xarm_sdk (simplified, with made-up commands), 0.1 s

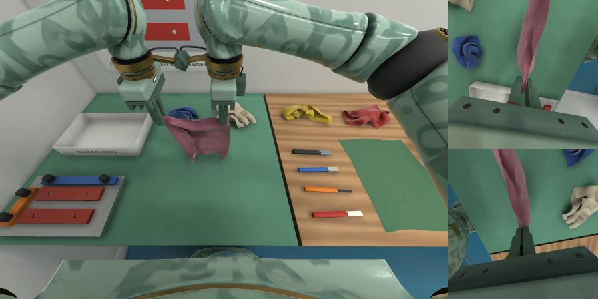R 457 2 1019, -1 1 -100, 100 -2 -1, 2. L 459 166 1017, -1 0 -100, -100 0 1, 10. Base. Head 0 55. Camera 168 0 1291, 57 0 -82, 0 -100 0
right.set_servo_cartesian([457.4, 2.5, 1018.5, -179.6, -0.8, 89.1])
right.set_gripper_position(17)
left.set_servo_cartesian([458.8, 165.7, 1016.9, 179.5, -0.1, -90.1])
left.set_gripper_position(76)
base.move(0.0, 0.0, 0.0)
head.move(-0.1, 55.0)

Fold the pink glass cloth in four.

right.set_servo_cartesian([461.1, 2.5, 1041.0, -179.6, -0.8, 89.6])
right.set_gripper_position(35)
left.set_servo_cartesian([462.2, 166.5, 1040.2, 179.4, -0.1, -90.1])
left.set_gripper_position(55)
base.move(0.0, 0.1, 0.0)
head.move(-0.2, 55.1)
